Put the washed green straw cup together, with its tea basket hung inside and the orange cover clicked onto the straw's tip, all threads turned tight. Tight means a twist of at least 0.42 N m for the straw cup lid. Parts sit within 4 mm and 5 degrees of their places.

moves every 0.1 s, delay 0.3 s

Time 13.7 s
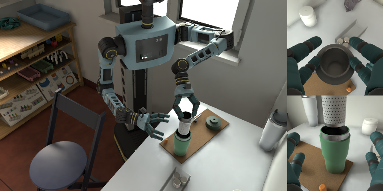C541 R524724443595507470470500405104t519440631i519560631m481560631r481440631e441731529 L547691434512561421401500485040t519528631i519472631m481469631r481531631e601647523

Lm500520495r500481496
L501500501
L502500501m500521495r500480495
hold
Lm500522494r500479495
L500499502
Lm500523494r500478494
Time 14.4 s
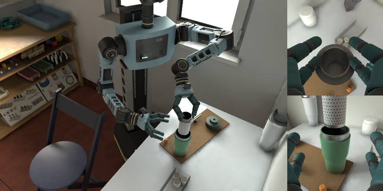C541 R524724443595507470470500405104t519440631i519560631m481560631r481440631e441731529 L548692434512561421401500485040t519528631i519472631m481469631r481531631e601647523

hold
Lm500524493r500477494
L500503501
L499508500m500525493r500476494
L499521500
L499536500501500500500m500526493r500475493
L499549500m500526492
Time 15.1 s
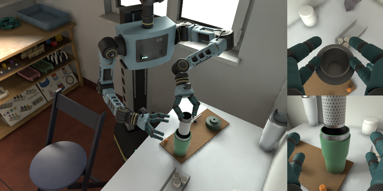C541 R524724443595507470470500405104t519440631i519560631m481560631r481440631e441731529 L548693434512561422401500485040t519528631i519472631m481469631r481531631e601648523

L500555501m500527492r500474493e495524492
L500550502
L499538502m500528492r500473492
L500525502
L500513502m500528491r500472492
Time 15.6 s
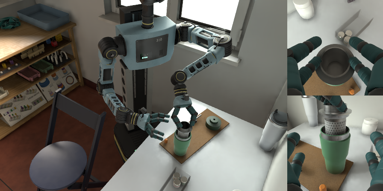C541 R524724443595507470470500405104t519440631i519560631m481560631r481440631e441731529 L547712434512562422401501485040t519528631i519472631m481469631r481531631e600656520

Lt500513500i500487500m500516495r500484496
L500501501t500514500i500486500m500513496r500488497
Lm500511497r500490497
Lm500509498r500491498
Li500497500m500507498r500493498
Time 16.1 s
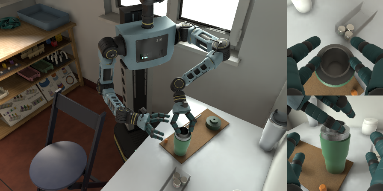C541 R524724443595507470470500405104t519440631i519560631m481560631r481440631e441730529 L547718434512561422401500485057t519537631i519465631m481469631r481531631e599660520

Lm500505499r500495499
Lm500503499r500497499
Lm500501500r500499500
Lm500499500r500501500
Lm500498500r500502500
Lm500496500r500504500
L500500501m500495500r500505500
Lm500493501r500506501
Lm500494501r500506501
hold
Lm500497500r500503500
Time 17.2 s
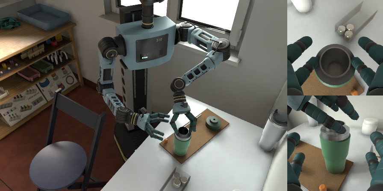C541 R524724443595507470470500405104t519440631i519560631m481560631r481440631e441731529 L547719434512562422401500485068t519542631i519458631m481464631r481536631e599660520

hold
hold
L500493502500499501500t500512500i500488500m500488500r500512500
L502486503501497504500t500514500i500486500m500486500r500514500
L510480510504490512500
L520477518508483520500i500493500
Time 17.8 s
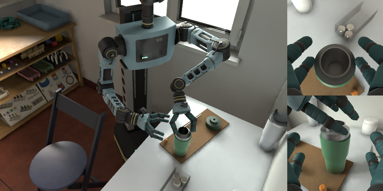C541 R524724443595507470470500405104t519440631i519560631m481560631r481440631e441731529 L547718434512562422401500485072t519544631i519457631m481456631r481543631e599660520

L535482531512473530500
L546488541515465536500
L554493547517458538500
L557495550519453537500e535502545
Re502500500 L558496551520450534500e529500543
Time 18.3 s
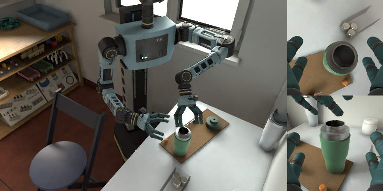C541 R524724443595507470470500405104t519440631i519560631m481560631r481440631e441731529 L557711443510574434413474457096t519556631i519444631m481445631r481555631e609658528

L557498551521448531500e524500541
L556501550522446526500
L555508548522446522500
L550520544522447518500
L544533539521449514500
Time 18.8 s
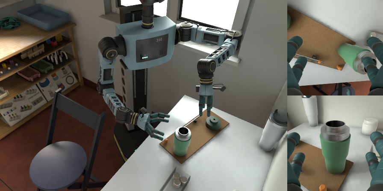C541 R524724443595507470470500405104t519440631i519560631m481560631r481440631e441731529 L582710464506593464482465408096t519556631i519444631m481444631r481556631e622659547

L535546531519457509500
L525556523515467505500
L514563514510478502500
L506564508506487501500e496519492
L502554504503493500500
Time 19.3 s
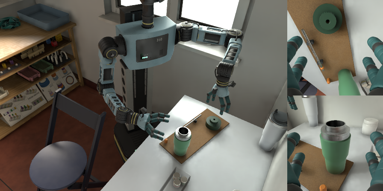C541 R524724443595507470470500405104t519440631i519560631m481560631r481440631e442731529 L600725480500600494551495414096t519556631i519444631m481444631r481556631e626664554

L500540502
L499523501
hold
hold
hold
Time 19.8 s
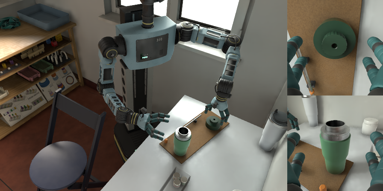C541 R524724443595507470470500405104t519440631i519560631m481560631r481440631e442730529 L601746481500600500561500421096t519556631i519444631m481444631r481556631e624671552

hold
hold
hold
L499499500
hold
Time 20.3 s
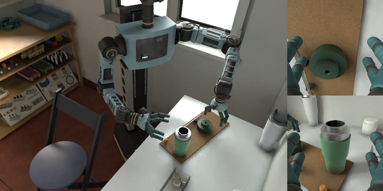C541 R524724443595507470470500405104t519440631i519560631m481560631r481440631e442730529 L601747481500600500561500421096t519556631i519444631m481444631r481556631e624671552

hold
L499498500
L499497500500499500500
L498493500500497500500
L496489500500492500500
L492487498500479500500
L486488495500465500500
L480492492500451500500
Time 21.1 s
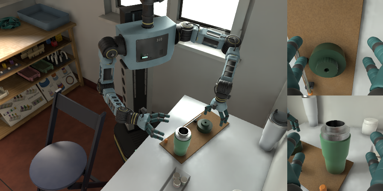C541 R524724443595507470470500405104t519440631i519560631m481560631r481440631e442730529 L601745481500600500564500423096t519556631i519444631m481444631r481556631e624671552

L476497490500442500500
L475502489500438500500
L475506490500440500500e490504480
L479509492500452500500e491506484
L484511494500465500500e493506489
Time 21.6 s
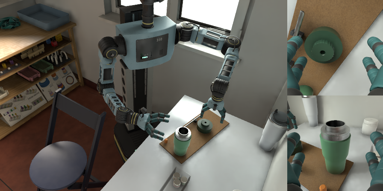C541 R524724443595507470470500405104t519440631i519560631m481560631r481440631e442730529 L593743478500600500598500481096t519556631i519444631m481444631r481556631e622672547

L490508497500480500500e495506493
Le498502497
hold
hold
hold
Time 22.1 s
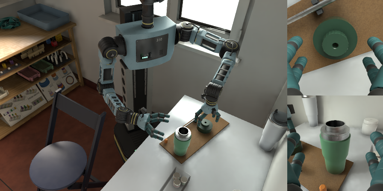C541 R524724443595507470470500405104t519440631i519560631m481560631r481440631e442730529 L587746475500600500595499530096t519556631i519444631m481444631r481556631e619674542

L500504501
L500510501
L501518501
L501523501
L501523501
L500519501t500494500i500505500m500505500r500495500
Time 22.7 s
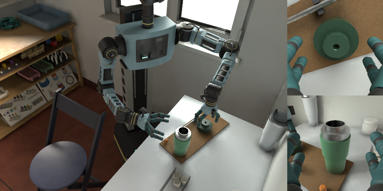C541 R524724443595507470470500405104t519440631i519560631m481560631r481440631e441731529 L587748475500600500595500531096t519556631i519444631m481444631r481556631e619675542

L500512501499500500500t500488500i500511500m500511500r500489500
Lt500488500i500511500m500511500r500489500
L500502501t500495500i500510500m500509500r500491500
Lt500501500i500504500m500504500r500496500
Lt500493500i500509500m500509500r500492500
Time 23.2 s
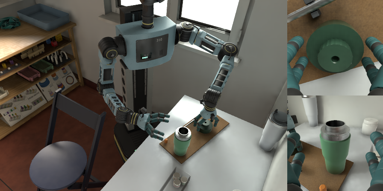C541 R524724443595507470470500405104t519440631i519560631m481560631r481440631e441731529 L587757475500600500595500530082t519548631i519450631m481450631r481549631e618678541

Lt500479498i500528497m500528497r500473497
Lt500467494i500546490m500545489r500455489
Lt500468494i500546489m500545489
R501501501 L499497501t500476497i500536494m500535494r500468494
R504505500500500501500 L499492501t499482499i500528497m500527497r500477497
R510512498500500502500 L498480500500499500500t499487500i500522499m500520499r500483499
R517520495501500504500 L498465499500498500500t499489500i500517500m500516499r500488499
R522526493502500506500 L497449498500496500500t500490500i500515500m500514499r500489499
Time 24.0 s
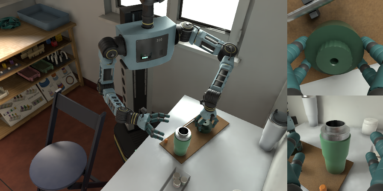C541 R525724443595507470470500405104t519440631i519560631m481560631r481440631e442731529 L587757475500600500595500530073t519543631i519454631m481456631r481541631e618678542

R525529492502500507500 L497437497500494500500t500489500i500517500m500516499r500487499
R526527492502500506500 L494431495500492500500t500487500i500520499m500518499r500484499
R526522493 L490430492501491500500i500521499m500519499r500483499e497473490
R525516493501500503500 L482436484501489500500t499486500e490473480
R524510493 L473446474501488500500
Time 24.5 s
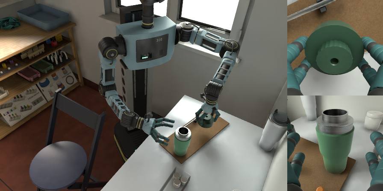C541 R533734440594514470470500405104t519440631i519560631m481560631r481440631e447731524 L586738474500600499593500535075t519544631i519454631m481456631r481542631e620670542

R521507493 L463458465500487500500
R518504494e517498493 L456469458500487500500
R513503497e514498495 L451480454500487500500t500485499i500522499m500520499r500482499
R508501498 L448489451500489500500i500523499r500482498
R504500500t500512500i500489500m500489500r500511500 L447498450499491500500
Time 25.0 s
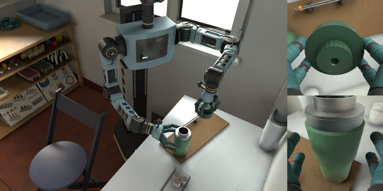C541 R544740437594517471470500405104t519440631i519560631m481560631r481440631e454731519 L577715464500600500586500551074t519544631i519454631m481456631r481542631e611661530

L447502450499492500500i500522499
Rt500512500i500489500m500489500r500511500 L454504457498493500500
Rt500505500i500490500m500490500r500510500 L464503467498495500500t499487499i500521499m500519499r500484499
R500499501t500500501i500496500m500496500r500504500 L478502479
Rt500499500i500501500m500496500r500504500 L489501490i500520499m500518499r500485499
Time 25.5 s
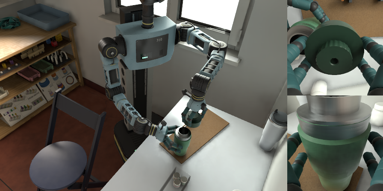C541 R547741436594518471470500405085t519450631i519552631m481552631r481448631e456731518 L555712443500600502577499563074t519544631i519454631m481456631r481542631e583660511

Rt500509500i500491500m500491500r500510500 L497500497498499499500t500488500i500519500
Rt500523498i500469497m500469497r500531497 L500500500m500517499r500486499
Rt500535494i500450487m500451487r500550487 Li500518500
Rt500535493i500448485m500448484r500551485 Li500519499
Rt500530495i500454489m500454489r500545489 Lt499487500i500521499m500519499r500484499
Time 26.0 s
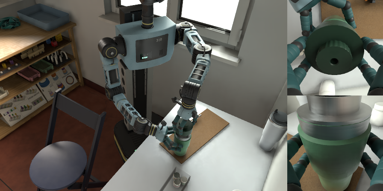C541 R547741436594518471470500405077t519453631i519547631m481546631r481454631e456731518 L547713436500600500575500566074t519544631i519454631m481456631r481542631e572660508

Rt500525497i500460492m500461492r500538492
R501499501t500521498i500466495m500467495r500532495 L501500503
Rt500518499i500471497m500471497r500528497 Lt500486500i500522499m500520499r500483499
Rt500516500i500473498m500474498r500525498 Lt500485499r500482498
Rt500515500i500475498m500475498r500523498 Li500523498m500521498
Rm500476498
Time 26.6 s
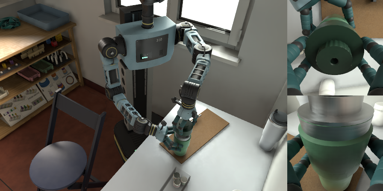C541 R547741436594518471470500405075t519455631i519546631m481546631r481456631e456731518 L547713436500600500575500566074t519544631i519454631m481456631r481542631e573660508

Rt499518499i500472497m500472497r500526497
Rt499519499i500470497m500470497r500528497 Lt499486500i500522499m500520499r500483499
Lt499487500i501521499m500519499r501484499
Rt500519499 L501502501
L501506500t500486499i501522499m501520499r501483499
L502512500t500484499i501524498m501522498r501481498
L502517500
L501517501
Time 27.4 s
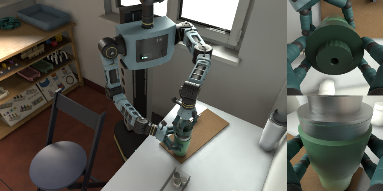C541 R547741436594518470470500405075t519455631i519546631m481545631r481455631e456731518 L548714436500600500575500566074t519544631i519454631m481456631r481542631e572660508

L500515501t499485499i501523498m501521498
L500510502500501500500
L500505502500504500500t500486500i501522499m501520499r501483499
L500502502500515500500
L500502501500528500500t500487499i501521499m501519499
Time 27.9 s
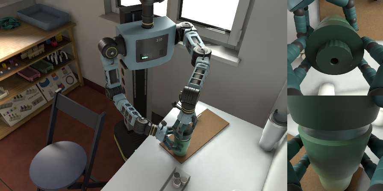C541 R547741436594518471470500405075t519455631i519546631m481545631r481455631e456731518 L548720435500600500575500566074t519544631i519454631m481456631r481542631e572664508

R500498501 L500502501500545500500
L500502501500557500500t499485499i501523498m501520498r501482498
L500502501500565500500t499486500i501522499
L500502501500568500500t499487500i501521499m501519499r501484499
L500502501500570500500i501520499m501518499r501485499
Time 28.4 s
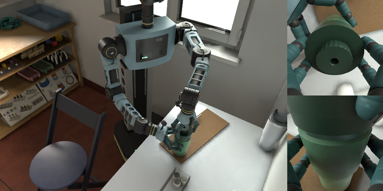C541 R547741436594518470470500405075t519455631i519546631m481545631r481455631e456731518 L548721435500600500596500526074t519544631i519454631m481456631r481542631e571664508

L500502501500570500500t500488499i501519499m501517499r501486499
L500502501500570500500i501518499m501517499r501486499
L500502501500569500500m501517499r501487499
L500502502499569500500t499490500i501518500m501516499r501488499
L500502502499569500500t499491500i501516500m501514500r501490500
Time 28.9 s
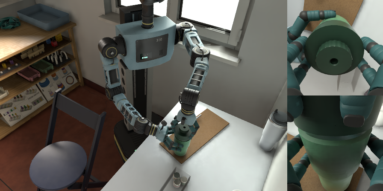C541 R547741436594518470470500405075t519455631i519546631m481545631r481455631e456731518 L547721435500600500573501432074t519543631i519453631m481455631r481542631e570664508

L500501502499570500500t499493500i501514500m501513500r501492500
L500501502500570500500i501513500m501512500r501493500
L500502502500569500500i501513500m501511500r501493500
L501502502499569500500i501515500m501513500r501492500
L501502502499569500500
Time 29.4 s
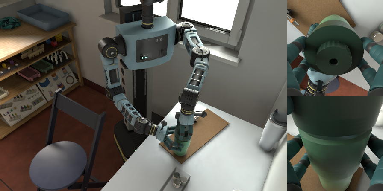C541 R547741436594518470470500405075t519455631i519546631m481545631r481455631e456731518 L547721435500600500481500402075t518544631i519453631m481455631r481542631e570664508

L501502502499570500500
L501502502499570500500t500491500i501515500m501514500r501491500
L501502502500570500500
L501502501500569500500
L501502501500569500500
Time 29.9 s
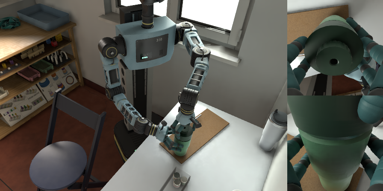C541 R547741436594518470470501405075t519455631i519546631m481546631r481455631e456730518 L547721435500600500406500465075t518544631i519453631m481455631r481542631e571664508

R500499502499500500500 L501502501500569500500
L501502501499569500500i501515500m501513500r501490500
L501502502500567500500i501516500m501514500r501489500
L501502502500562500500t500490500i501516500r501488499
L501502501500549500500t500489500i501516500
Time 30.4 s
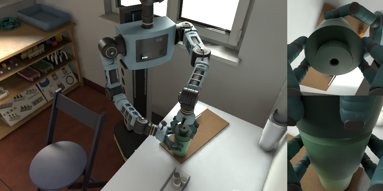C541 R547741436594518470470500405075t519455631i519546631m481546631r481455631e456731518 L547721436500600500421500561075t519544631i519454631m481456631r481543631e572664508

L500502501500533501500t500492500i501512500m501511500r501490500
L500501501500518501500t500497500i500504500m500504500r500497500
L500501502500507500500t500501500i500499500m500499500r500501500
L499501502500495500500t500503500i500497500m500496500r500503500
L499501502500483500500t500505500i500495500m500495500r500505500
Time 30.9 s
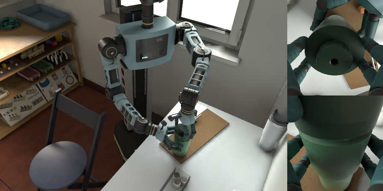C541 R547741436594518470470500405075t519455631i519546631m481546631r481455631e456731518 L548721436500600500474500597075t519545630i519454631m481456631r481543631e572664508

L499501501500466500500t500508500i500491500m500491500r500509500
L500499501500451500500t500506500i500496500m500494500r500508500
L500499502500440500500t500503501m500497500r500505500
L500498502499434500500
L500499502499432500500
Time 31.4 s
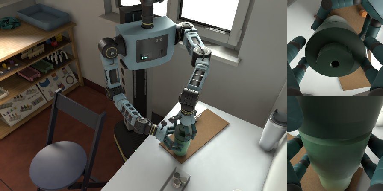C541 R547741436594518470470500405075t519455631i519546631m481546631r481455631e456731518 L547722435500600500445500584091t519553630i519446631m481448631r481551631e572664508

L501499502499431500500t500499500
L501499502500431500500
L500499502500431500500
L500499501500431500500
L500499501500431500500
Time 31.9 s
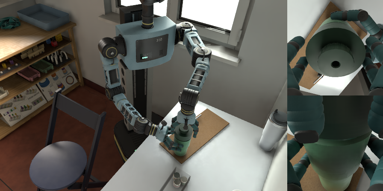C541 R547741436594518470470500405075t519455631i519546631m481546631r481455631e456731518 L548722435500600500400500500090t519553631i519447631m481448631r481553631e572664508

L500499501500431500500
L500499502500431500500
L500499502500431500500
L500499502500432500500
L500499502500436500500
